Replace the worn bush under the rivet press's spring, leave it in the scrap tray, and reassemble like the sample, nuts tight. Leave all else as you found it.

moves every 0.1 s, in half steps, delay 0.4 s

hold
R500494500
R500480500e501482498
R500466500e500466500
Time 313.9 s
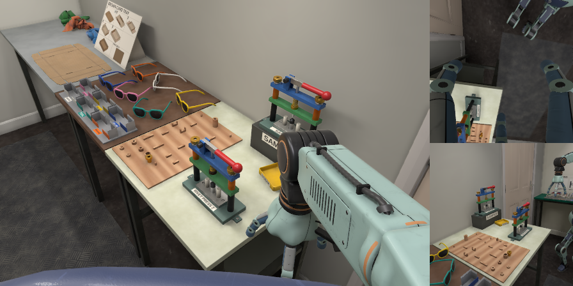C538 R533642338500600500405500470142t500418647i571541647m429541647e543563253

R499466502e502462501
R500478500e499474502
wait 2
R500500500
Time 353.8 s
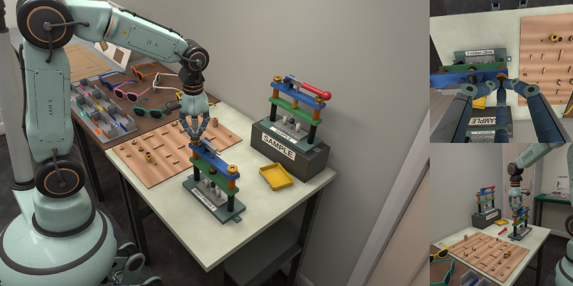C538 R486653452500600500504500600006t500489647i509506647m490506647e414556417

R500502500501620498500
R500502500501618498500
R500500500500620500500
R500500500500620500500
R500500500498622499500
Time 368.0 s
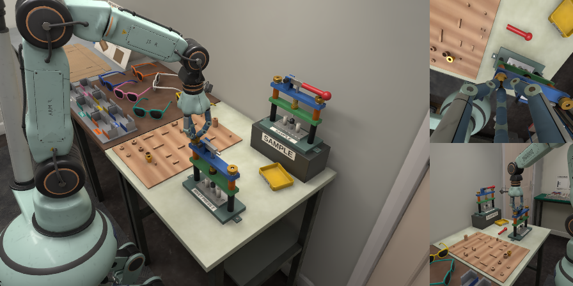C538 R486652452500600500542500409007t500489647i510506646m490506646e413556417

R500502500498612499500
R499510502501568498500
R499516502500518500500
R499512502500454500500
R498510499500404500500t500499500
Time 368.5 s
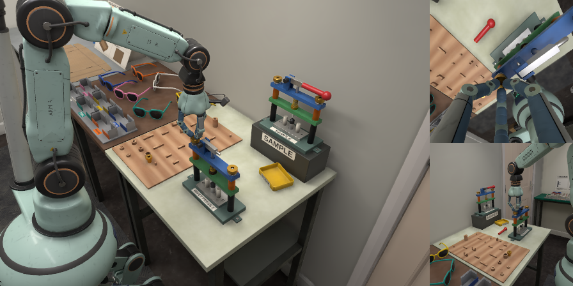C538 R486652452500600500437500422007t500489647i510506646m490506646e414556417

R498510499499384502500
R498510499497378501500m501500501
R498510499497376501500i500500501
R500510500499378502500t500499501
R500510500499376502500i500500501
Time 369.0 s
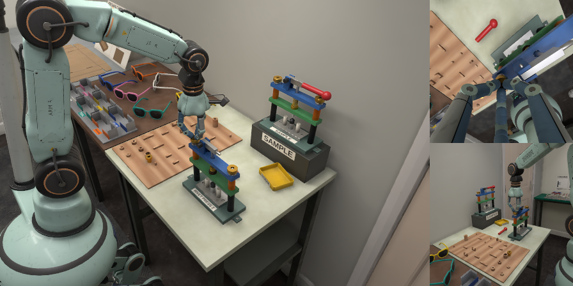C538 R486653452501600500458501409006t500489646i510506646m490506646e414556417

R500510500499378502500
R500510500499378502500
R500510500499378502500t500499501
R500510500500376500500
R501510498500378500500i502500501m499502501
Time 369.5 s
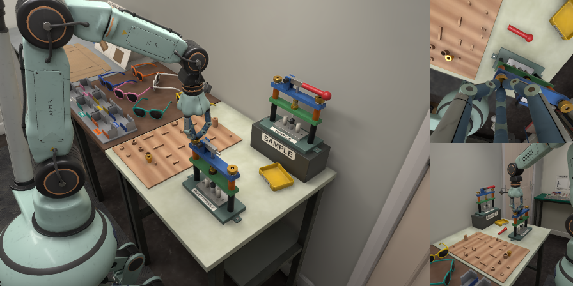C538 R486653452501600499572499430005t500489646i509506646m491505646e414556417

R501510498499380502500
R501510498499378502500
R503510499499376502500i503499501
R502510501500378500500t500498501m499503501
R502510501500376500500m498503501
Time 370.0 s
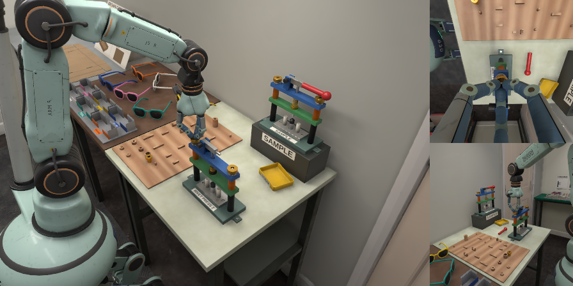C538 R485653452501600500597499523005t500489646i509506646m491505646e413556417

R502510501500378500500
R502510501500378500500
R502510501500380500500i503500501
R502510501500376500500
R502510501500378500500i504500501
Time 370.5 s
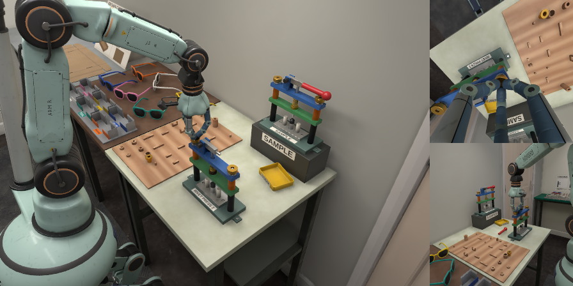C538 R485653452500600500510499600005t500489646i509505646m491505646e414556417

R502510501500378500500m497502501
R501510503500376500500
R501510503499376502500t500498502
R499508502499384502500m497501502
R499500502500428500500t500497502i503500502
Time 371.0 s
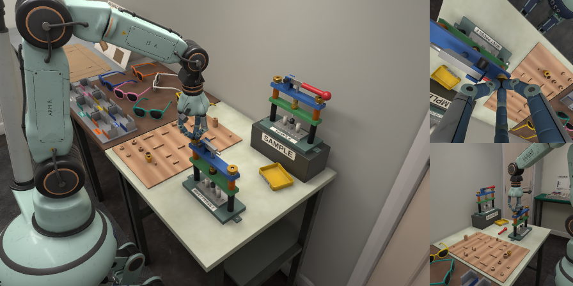C538 R486653452500600500422500563005t500489646i509506646m491506646e414556417

R499494502502472501500
R499494502i500500501
R500496500t500501499i498500499m501499499
Ri497500499
Ri498500499
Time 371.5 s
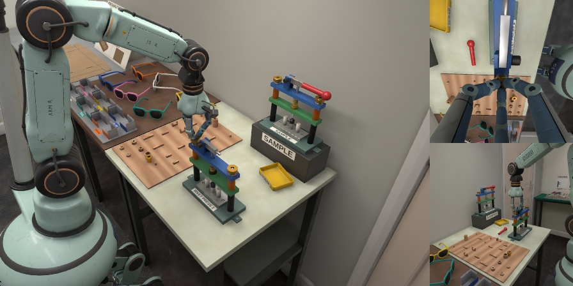C538 R486653452501600500402500480009t500488648i512505648m489507647e413556417

hold
Rm501499500
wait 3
R500500500500550500500
R500500500498600499500
R500500500499618502500
R500500500499620502500
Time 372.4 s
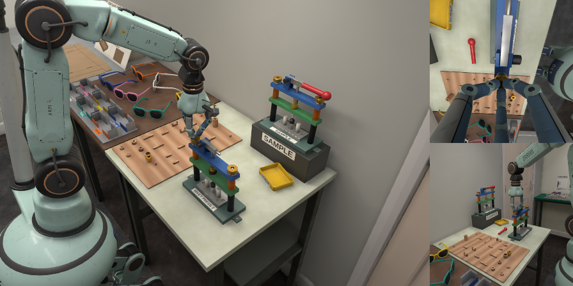C538 R486652452500600501402500479007t500489647i510506647m490506647e413556417

R501500498500620500500
R500500500500620500500
R500500500500618500500
R502500501500620500500
R500500500499620502500
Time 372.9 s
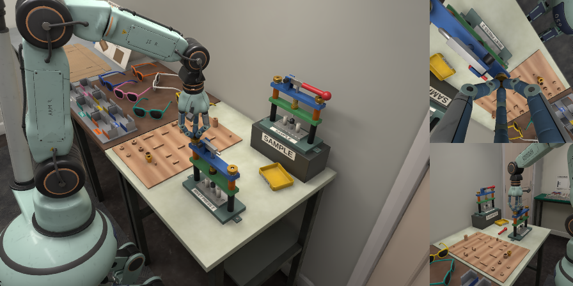C538 R486652452500600500424499565006t500489647i510506647m490505647e413556417

R500500500499620502500
R500500500500620500500
R500500500500620500500
R500500500500622500500
R500500500500620500500
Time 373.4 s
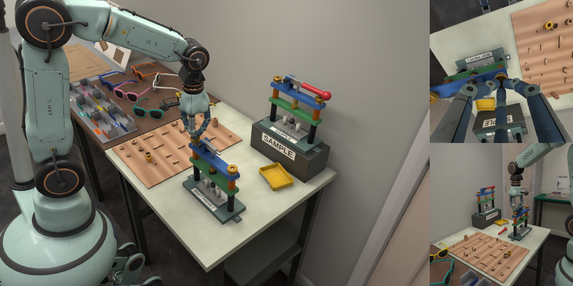C538 R486652452500600501525499597006t500489647i510506647m490505647e413556417

R500500500500620500500
R500500500500618500500
R500500500500620500500
R500500500500618500500
R500500500500620500500
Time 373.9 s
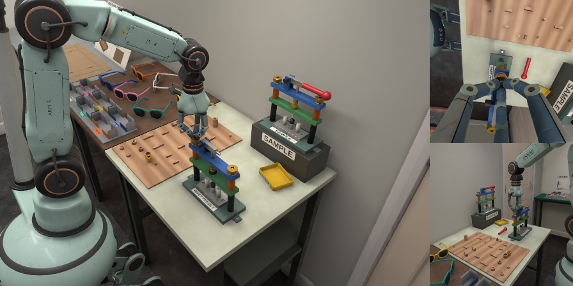C538 R486652452500600501598499520006t500489647i510506647m490505647e413556417

R500500500500620500500
R500500500500622500500
R500500500500620500500
R500500500500620500500
R500500500500620500500
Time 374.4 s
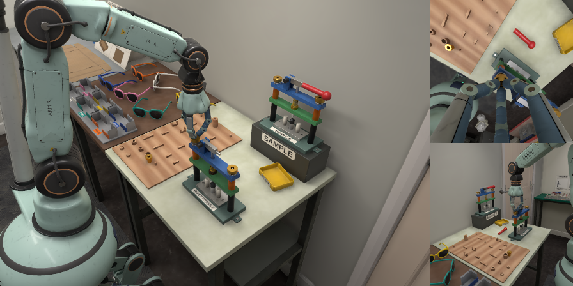C538 R486652452501600501552500415006t500489647i510506647m490505647e413556417

R500500500500622500500
R500502500500610500500
R500510500500570500500
R500516500500518500500
R500512500500454500500
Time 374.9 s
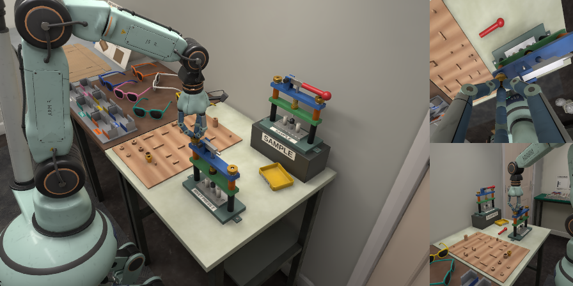C538 R486652452501600500455501410006t500489647i510506647m490505647e413556417

R500510500500406500500
R500510500500384500500
R500510500500376500500
R500510500500376500500
R500510500498376499500
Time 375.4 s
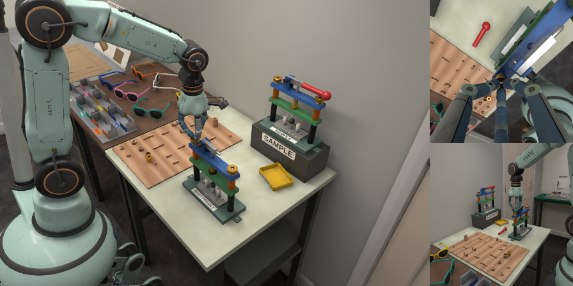C538 R486653452501600501439501420006t500489647i510506647m490505647e413556417

R501510498498376499500m500501500
R501510498499378502500
R501510498499380502500
R501510498500376500500
R501510498500378500500t500501500
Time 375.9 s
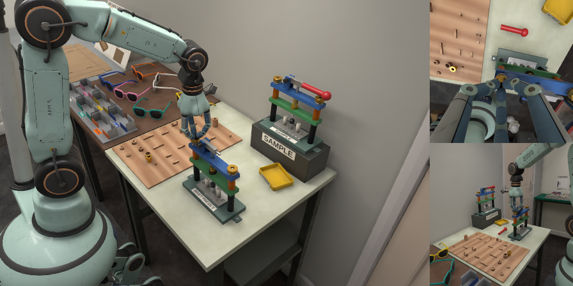C538 R486653452501600501545500411006t500489647i510506647m490505647e413556417

R501510498500380500500
R503510499500378500500
R503510499500378500500
R503510499500378500500
R502510501501376498500
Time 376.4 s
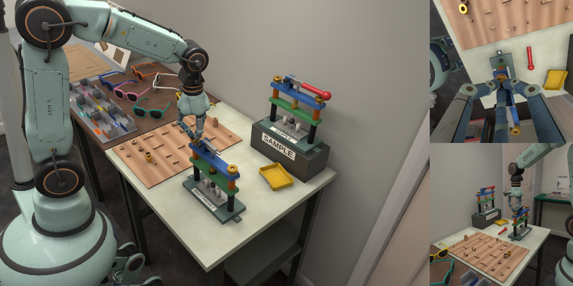C538 R486653452500600501600500501006t500489647i510506647m490505646e413556417

R502510501501380498500
R502510501500376500500m500501501
R502510501500378500500
R502510501500378500500
R502510501500378500500i500499500
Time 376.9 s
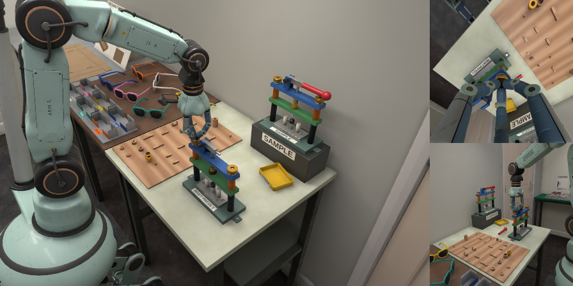C538 R485653452500600501543499590006t500489646i510506647m490506646e414556417

R502510501500378500500t500499500
R500510500500378500500
R500510500500376500500
R500510500500376500500t500499501i500498500
R500508500500388500500
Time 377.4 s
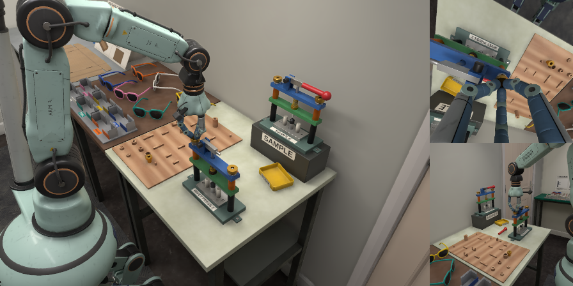C538 R486653452500600501438499578006t500490646i510506647m491506647e414556417

R500502500500428500500
R500494500500470500500m499502501
R500492500i500501501
Ri500501500m499500500
Rm500499500
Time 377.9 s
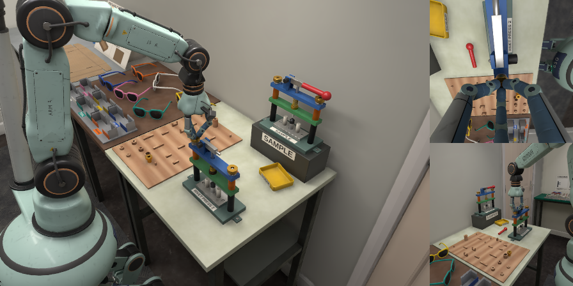C538 R486653452500600500401500485005t500489646i510505646m491505647e414556417

hold
hold
Rm500500499
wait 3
R500500500500550500500
R500500500500600500500
R500500500500616500500
R500500500498618499500
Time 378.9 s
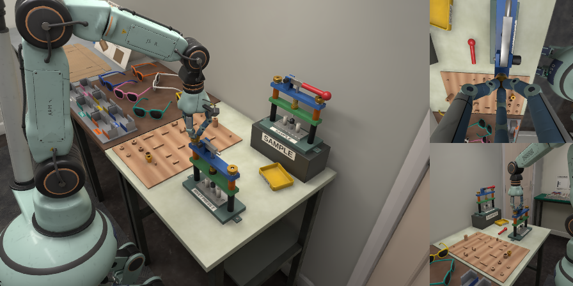C538 R486652452500600500402500479007t500488647i510505646m490506646e413556417

R500500500498622499500
R500500500500622500500
R500500500500620500500
R500500500500618500500
R500500500500618500500
